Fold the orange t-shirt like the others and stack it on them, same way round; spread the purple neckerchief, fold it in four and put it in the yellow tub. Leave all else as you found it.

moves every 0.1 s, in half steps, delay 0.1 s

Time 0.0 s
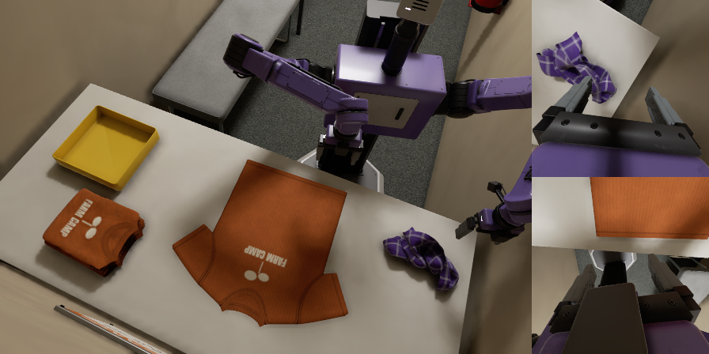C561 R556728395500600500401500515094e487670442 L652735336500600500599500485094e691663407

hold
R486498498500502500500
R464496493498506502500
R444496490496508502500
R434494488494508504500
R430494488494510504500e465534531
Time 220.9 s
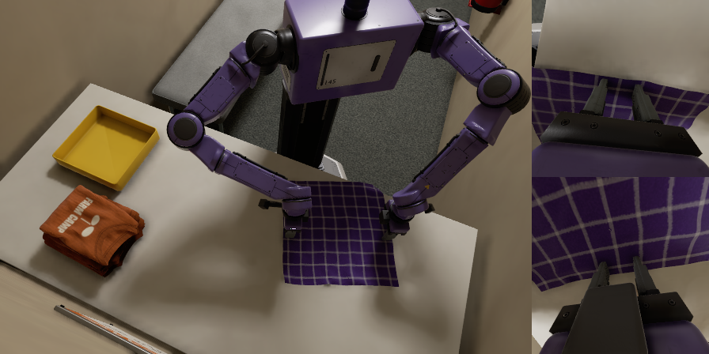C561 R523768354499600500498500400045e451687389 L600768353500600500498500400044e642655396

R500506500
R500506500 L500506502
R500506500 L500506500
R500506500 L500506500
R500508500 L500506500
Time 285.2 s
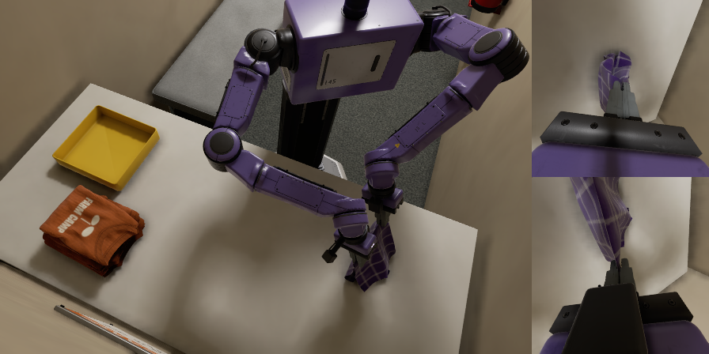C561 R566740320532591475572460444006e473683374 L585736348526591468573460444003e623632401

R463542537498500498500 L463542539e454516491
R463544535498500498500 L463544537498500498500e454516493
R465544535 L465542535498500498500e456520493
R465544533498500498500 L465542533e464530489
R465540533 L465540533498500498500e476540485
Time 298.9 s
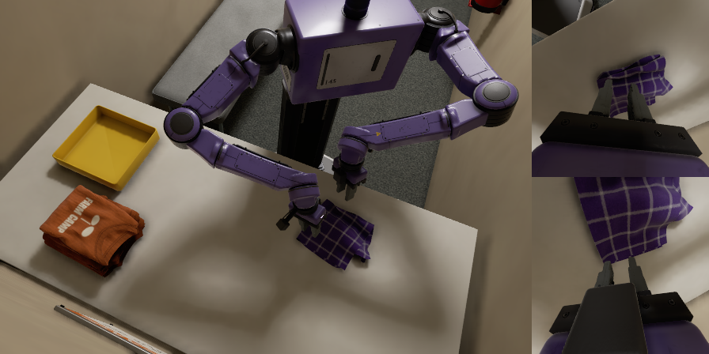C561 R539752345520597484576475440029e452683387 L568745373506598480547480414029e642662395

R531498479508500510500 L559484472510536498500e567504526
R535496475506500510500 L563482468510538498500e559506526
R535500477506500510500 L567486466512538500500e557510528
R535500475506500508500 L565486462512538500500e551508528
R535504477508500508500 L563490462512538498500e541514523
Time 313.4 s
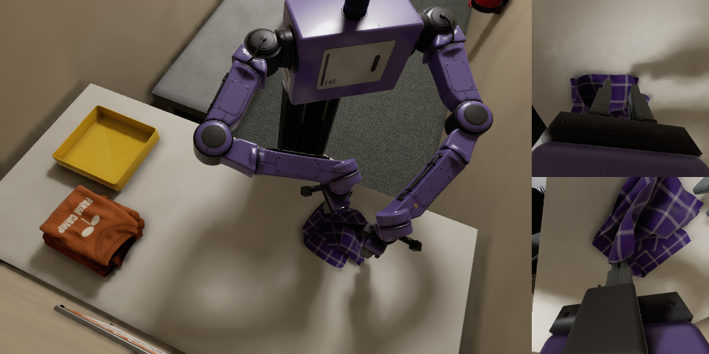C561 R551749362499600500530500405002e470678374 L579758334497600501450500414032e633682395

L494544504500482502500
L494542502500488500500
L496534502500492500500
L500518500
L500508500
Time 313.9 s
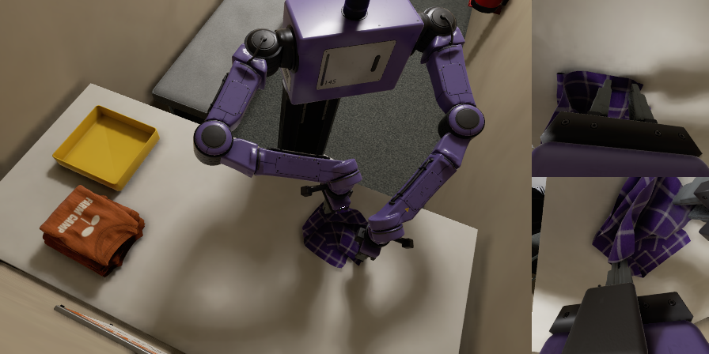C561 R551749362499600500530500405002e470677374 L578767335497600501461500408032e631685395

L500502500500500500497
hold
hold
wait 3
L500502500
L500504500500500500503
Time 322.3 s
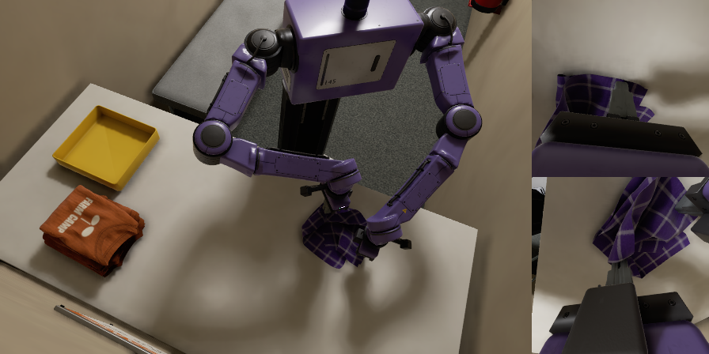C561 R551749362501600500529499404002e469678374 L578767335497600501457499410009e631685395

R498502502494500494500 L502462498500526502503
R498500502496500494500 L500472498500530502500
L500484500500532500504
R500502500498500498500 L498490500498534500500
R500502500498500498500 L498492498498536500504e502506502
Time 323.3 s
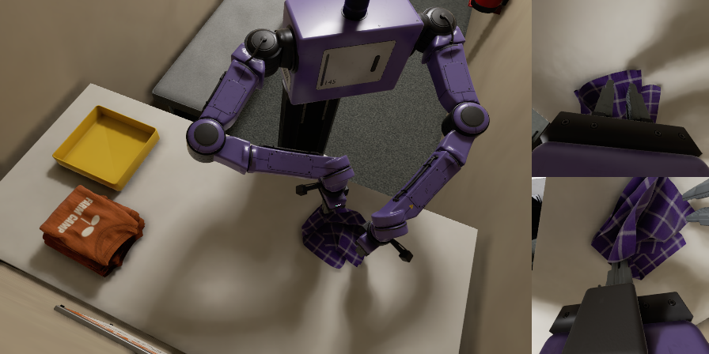C561 R551749362507600495529493405002e465679376 L578759334496600501415497447028e633683395

L498496498498540500504
R500500500498500498500 L498498500498542500500e496508500
R498500500498500496500 L498500500498542500505
L496502502498540500500
R500500500498500498500 L494502500498540500504
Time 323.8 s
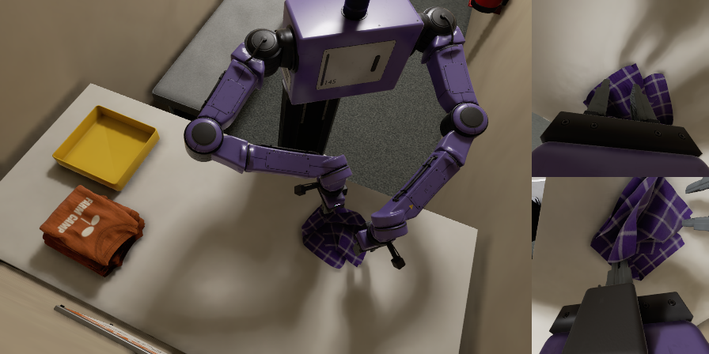C561 R551749362510599494529492405002e464679377 L577759334497600501402497478037e632684395

R500500502498500498500 L494504500498540500500
R500500502498500496500 L496506500498540500500e496508502
L496506502498538500500
R500500500498502498500 L496506502498536498500
R500500500498500498500 L496506502498534498500
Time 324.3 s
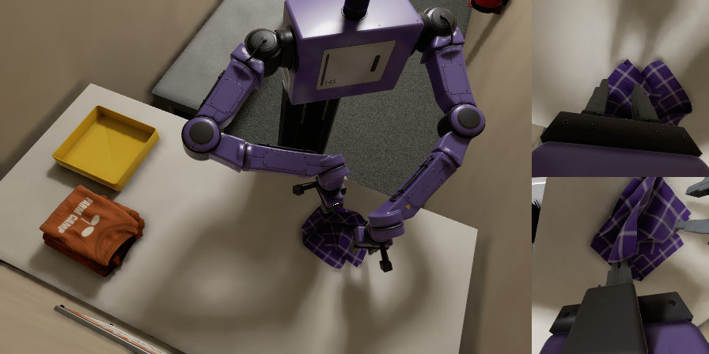C561 R551749362512599493529490405002e463679378 L576760334497600501401497510041e631685395

R498502500498500496500 L496508502500534500500e492514502
R498502500498500496500 L496516502500532500500
R500500500496500494500 L496524502500530500500
R500500500494500492500 L496534502498524500500
L498538500498518500500
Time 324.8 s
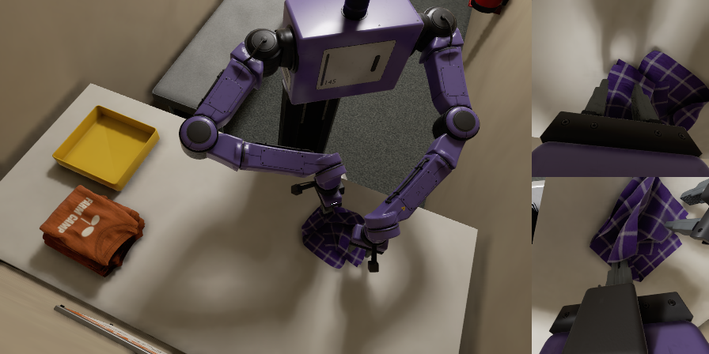C561 R551750362516598490528486405002e460680379 L575764334498600501406498534041e628688396

R500500502498500496500 L498528500
L500514500500504500500
hold
hold
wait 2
L500502500
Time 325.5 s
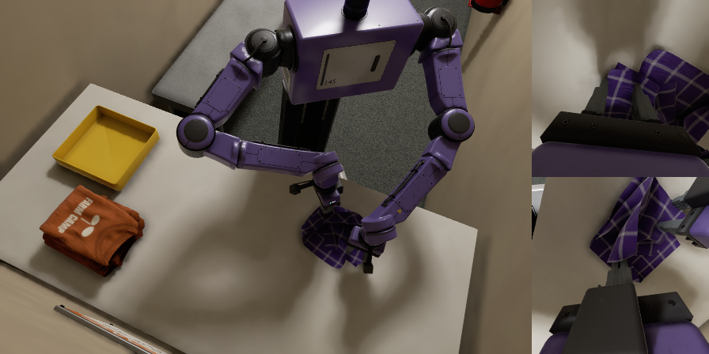C561 R551750363517598489528485405002e459680380 L575768334498600501408498539041e627690396

hold
R500500500 L500504500
hold
L500504500
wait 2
L500504500500500500494
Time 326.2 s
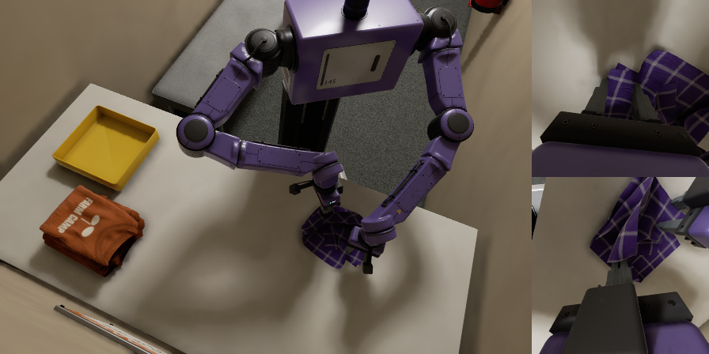C561 R550750363517598489528485405002e459680380 L575769334498600501408498539041e627690396

hold
hold
L502506500
L502506500500500500495
L502504500
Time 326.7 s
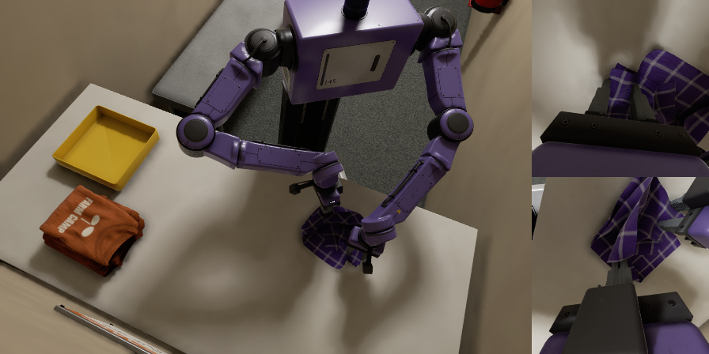C561 R550750363517598489528485405002e459680380 L574769334498600501408497539031e627690396

hold
hold
L502506500500500498495
hold
hold
L502504500
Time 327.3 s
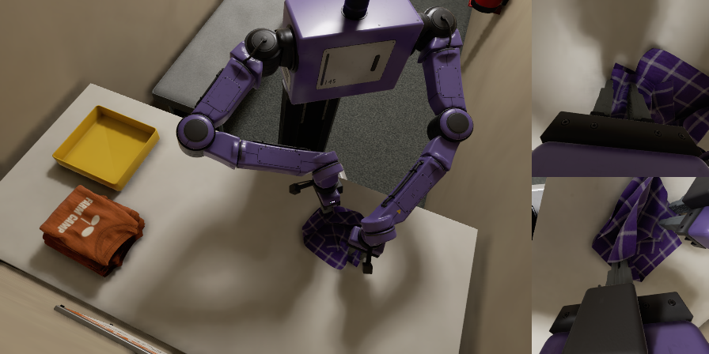C561 R550750363517598489528485405002e459680380 L574769334498600501408498539027e626690396

L502504500500500500494
hold
L504506500
hold
L502504500500500500490
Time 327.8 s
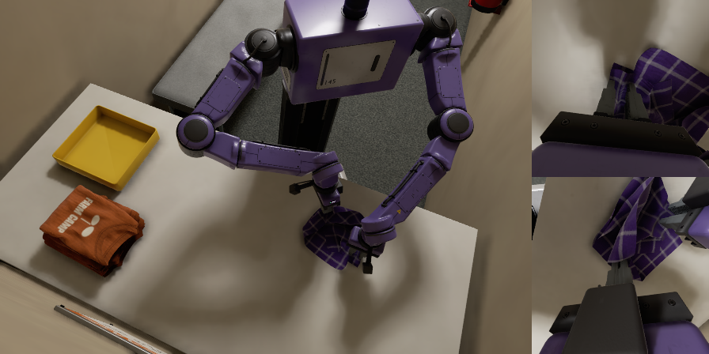C561 R550750363517598489528485405002e459680380 L574769334497600501408497539021e627690396

L502504500500500500490
L502506500500500498494
L502506500500500498494
hold
L502504500
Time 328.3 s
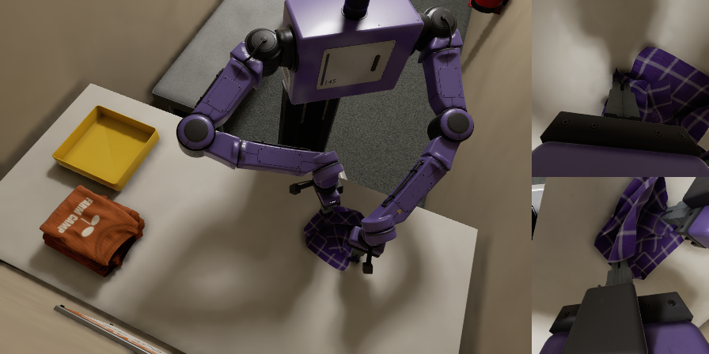C561 R550750363517598489528485405002e459680380 L575769334498600501408498539004e627690396

hold
hold
hold
L500506500
hold
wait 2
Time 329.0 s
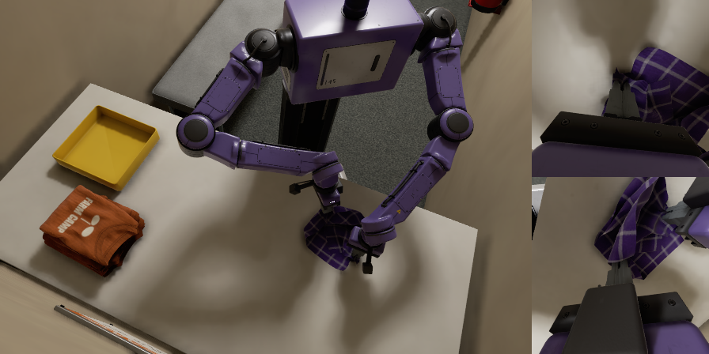C561 R550750363517598489528485405002e459680380 L575769334498600501408498539004e626690396

L500504500
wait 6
L502506500
hold
hold
L500504500
hold
hold
L500506500
hold
hold
L502504500
hold
hold
L500506500
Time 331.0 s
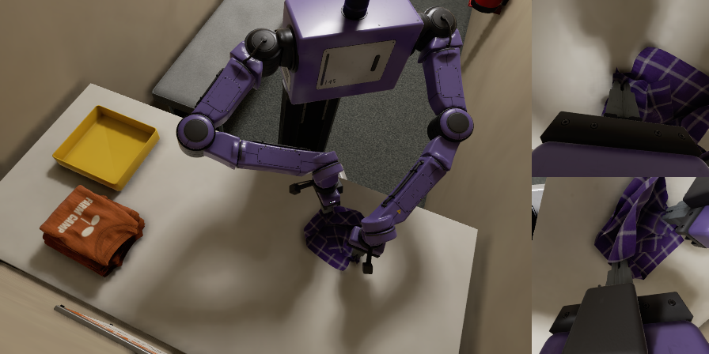C561 R550750363517598489528485405002e459680380 L575769334498600501408498539003e627690396

hold
hold
hold
L500504500
hold
hold
hold
hold
L500506500
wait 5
L502504500
hold
hold
L500506500
hold
hold
L500504500
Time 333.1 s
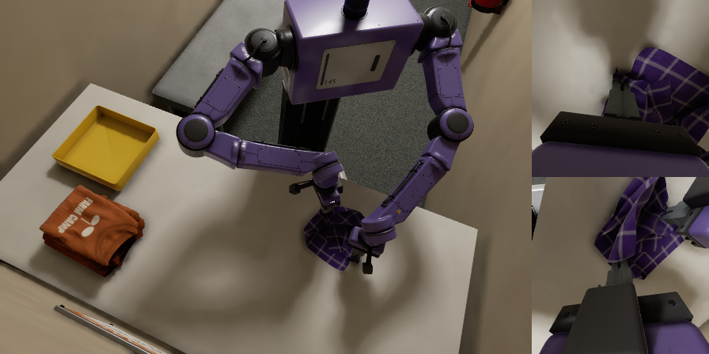C561 R550750363517598489528485405002e459680380 L575769334498600501408498539003e626690396

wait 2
R492494500502504500500 L502488500498492500500
R484486502504506502500e484498510 L504470498498486498500
R478476499506506502500 L506452496498482498500
R480470497506506502500 L504442496500482498500
R480464491506506502500 L506436494500484498500
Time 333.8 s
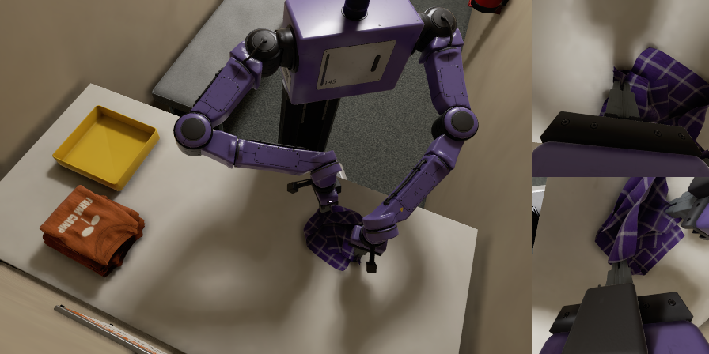C561 R548747363516598491525487404002e457678382 L575763334499600500405499531003e629685395

R482462487504506504500 L508436494500482500500e518468495
R484464486502506504500 L508442494500480500500e518476499
R488468486500508504500 L508450492498474502500
R489468482500508506500 L508450490498470502500
R487464476500508506500 L508448488498468504500
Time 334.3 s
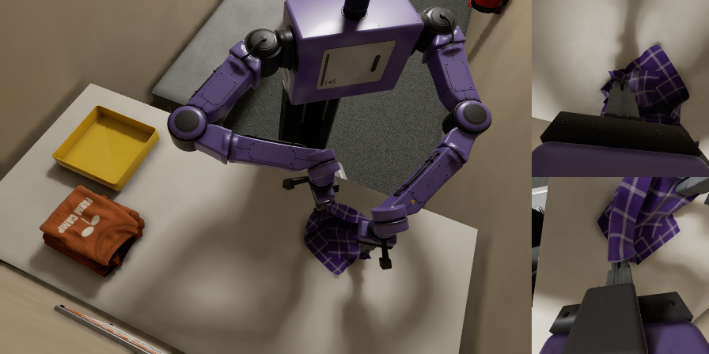C561 R544739360514599493520490403002e455675382 L577750332499600499401499516003e633680394

R483458469498508506500 L512440484496466504500
R481452463498510506500 L515436482496464504500
R477446459498510506500 L517430480496462504500e516464500
R475442455498510506500 L517426478498462504500e512466502
R475440451498510506500 L517422476498462504500e508462500
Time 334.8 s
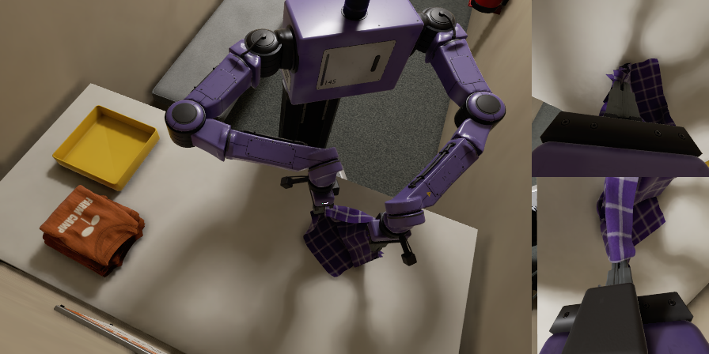C561 R539728352508599491513490401002e455668382 L580734328496600495401496485003e637670394

R476438449498510508500 L517422474496462504500e502460500
R473440451498510508500e506474496 L517426474496462504500e498460498
R473440451496510508500e506480496 L515428474496460504500e496462500
R473442451494508506500 L511432474494460506500
R476440449490508504500 L507432470490462506500
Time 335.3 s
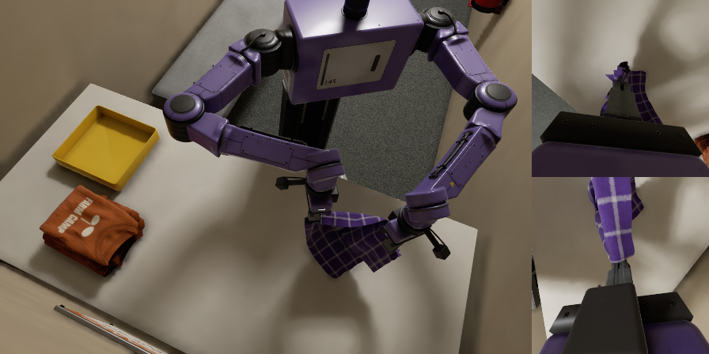C561 R533713340502599488506488401002e456662381 L584717322495599490411492455003e637661394

R474440449486508502500 L505434468488464508500
R472436449484508502500 L505432466486464508500
R470436449484508502500 L503432462484464510500
R472436449484506502500 L501436462484464510500e490474502
R474442449484506502500 L501440462486464510500e486480502
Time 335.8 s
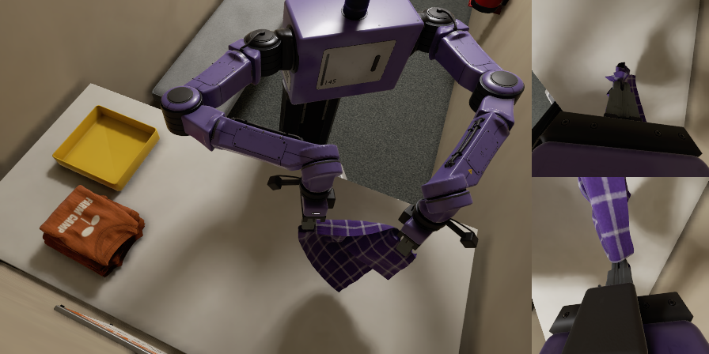C561 R527699328499597477500477403002e455657382 L585701314493597478429480432003e636653395

R474446449484506502500 L501446462486466510500e482484497
R475454453484508502500 L499452464486466508500
R477460457484508502500 L499458466486468508500
R479466459484506502500e502500498 L499464468486468510500
R479472457484504502500 L499468466486472512500
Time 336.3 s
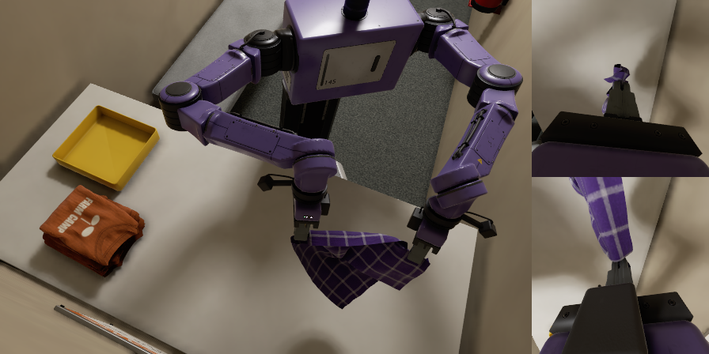C561 R521687317497594465495465406002e455654383 L585689306494594466452467418003e632649395

R479476455482504501500 L497472464484474512500
R477478453480504501500 L495474464484476514500
R479478457480504499500 L495474466482478513500
R479480461482504499500 L495476468482480513500
R483484465482504499500 L495482472484482512500
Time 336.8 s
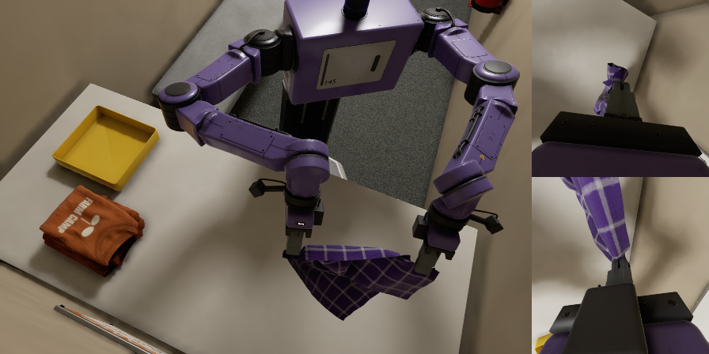C561 R516682307495588454492453412002e455655383 L584683298493589454472454416003e629647395

R485488470484504502500 L495486474486482512500
R489492474484502502500 L497490476486484512500
R491494478486502500500 L497492478488486510500
R494496486 L498496488492490506500
L498498496496496504495
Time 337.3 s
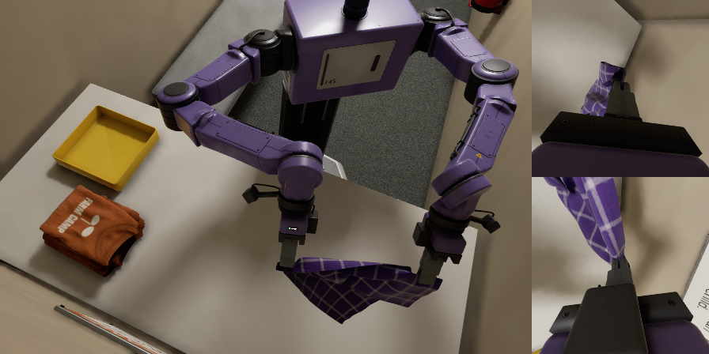C561 R512679300493581442490442419002e454656384 L583680291493581442489442419003e628646395

hold
hold
L500500500
hold
hold
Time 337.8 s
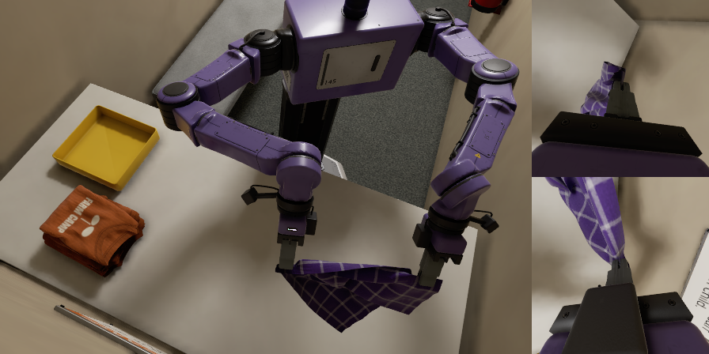C561 R512679299493581442490441420002e454656384 L583680291492581441490441420003e629646395

hold
hold
hold
hold
R500500500
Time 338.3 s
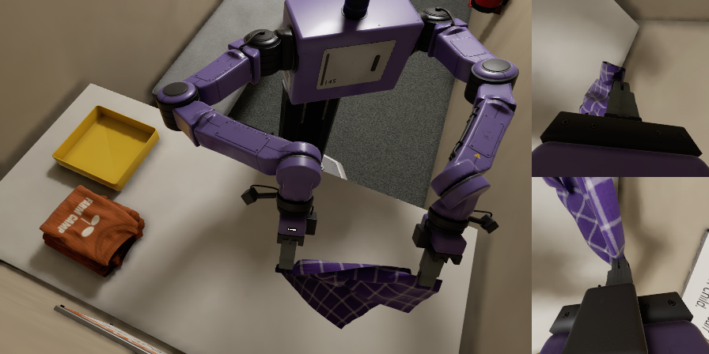C561 R512679299493581442490441420002e454656384 L582680291492581441490441420003e629646395

hold
hold
hold
hold
hold
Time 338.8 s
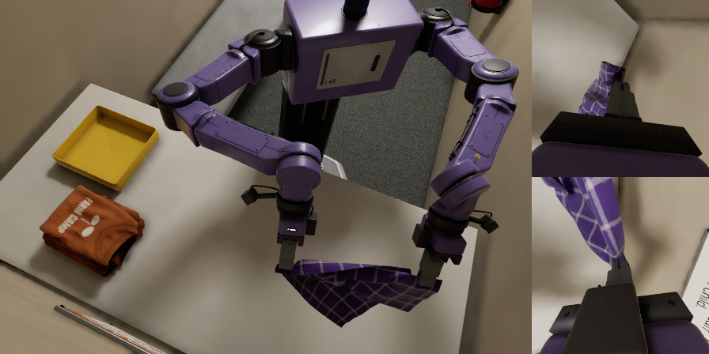C561 R512679299493581442490441420002e454656384 L582680291492581441490441420003e629646395

hold
hold
hold
R508494500 L502490502500500500536
R518488501e514500488 L502484504
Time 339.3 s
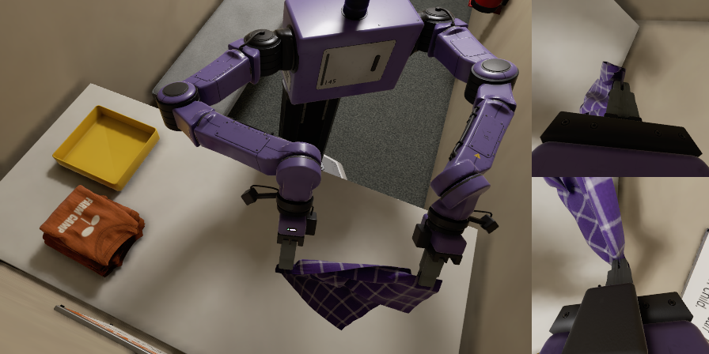C561 R512679299493581442490441420002e454656384 L582680291492581441490441420003e629646395

R530480501 L504484506502500500500
R538476501502498500500 L506492510504500500500
R544470505504496500500 L516500516510502500500
R550466509506492500500 L527504525514504500500e524506503
R558462514506490500500 L539506533518506501500
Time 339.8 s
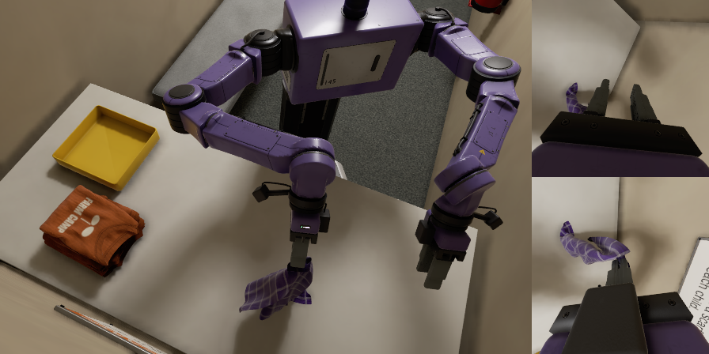C561 R520674300494582443491443418002e460653380 L584678293492583445490444418039e631645396

R564460516506490498500 L549508537518506501500
R567458518506492498500 L555510542516504502500
R571458520508492498500e551474482 L559512546516504502500
R575458522508492498500e555476482 L560514552516504500500
R581460526508490498500 L562516558518506501500
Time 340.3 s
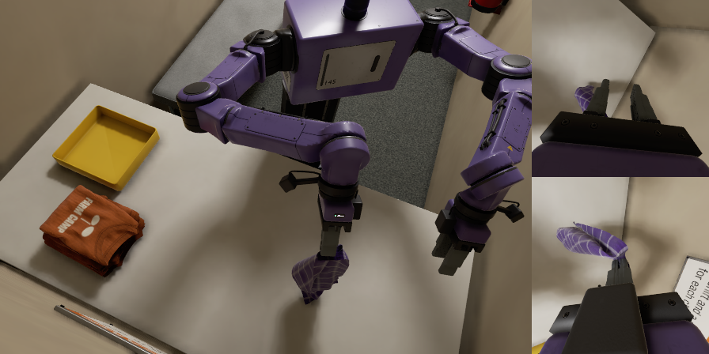C561 R533666303499585447496447415002e468647376 L595680302489589455487454412039e641645398

R583466529506490498500 L562518564518506501500e567508526
R587470533508488498500 L562522570520506501500
R587480537508486494500 L558528576522508497500
R587486539510482490500e546492491 L554534578524510493500
R581492538510480488500e538502491 L550540578522512489500
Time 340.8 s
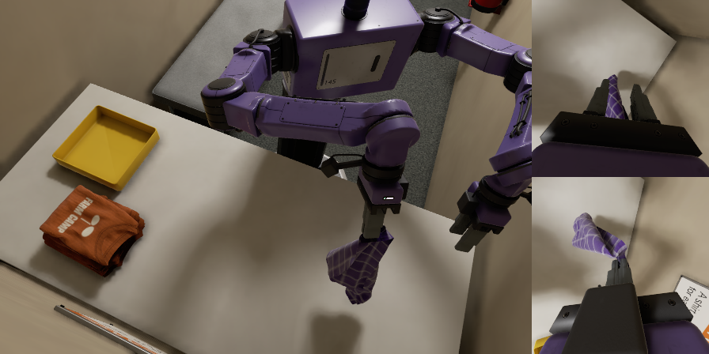C561 R556658311506588454504453412002e484640373 L611685318488595471482469407039e660646407

R575494538510482488500e538502491 L546544575520512489500
R569494538508484488500 L542546571520510491500
R565494538508484488500 L540548569518508491500
R559496536506486490500 L536546565516508492500
R553498534506488492500 L532546561514508492500
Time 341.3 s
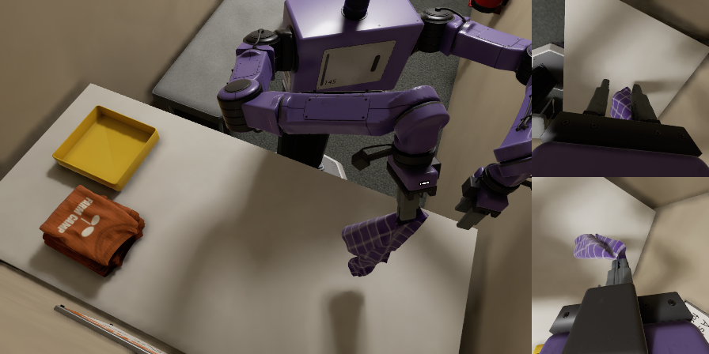C561 R573656320520590462513460409002e492640372 L621696335494599486472485405039e670648414

R549498531506488492500e524504497 L526544557514508492500e527518523
R543498529506490492500e522506495 L524542553514506492500
R539498527506490492500e518506497 L521536547512506494500
R533498523504492494500e516502498 L519532541510504496500
R529500521504492496500e516504498 L515528536508504496500
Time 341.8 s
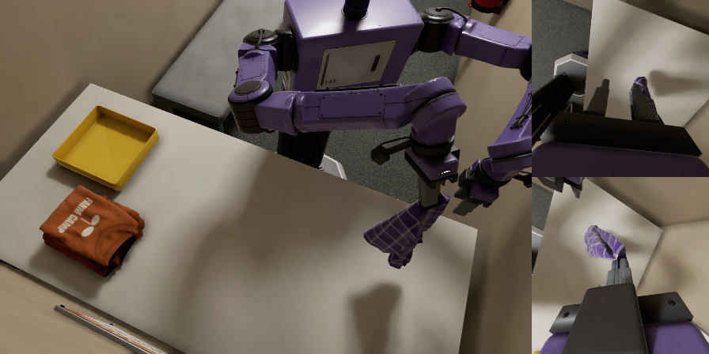C561 R583656326528591469518463409002e496641371 L627705348499600496466496406039e676652420

R523500519502494496500 L513522530506504496500
R514500510 L509514518504502498500
hold
hold
hold
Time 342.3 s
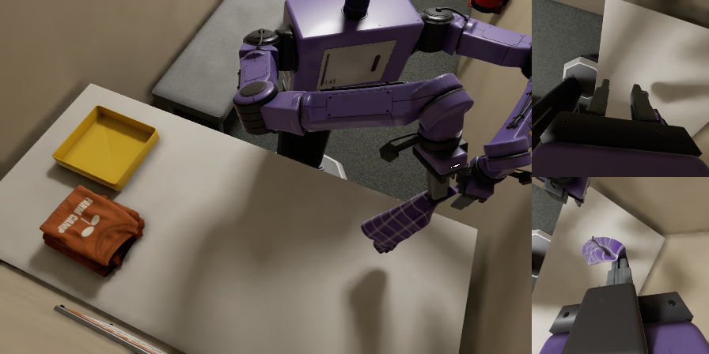C561 R587656329531590471520464409002e498641371 L630709353500600500465500406039e677653421

hold
hold
hold
hold
hold
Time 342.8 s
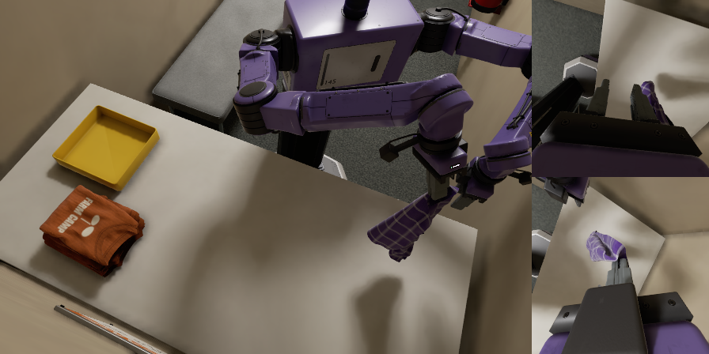C561 R587656329531590471520464409002e498641371 L629709353500600500465500406039e677653421

hold
hold
hold
hold
hold
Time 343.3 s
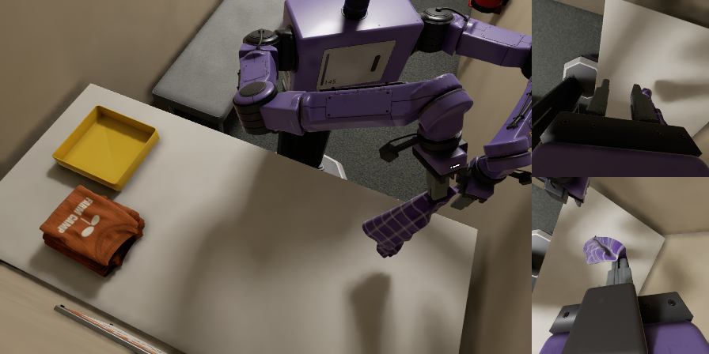C561 R587656329531590471520464409002e498641371 L629709352500600500465500406039e677653421

hold
hold
hold
hold
hold
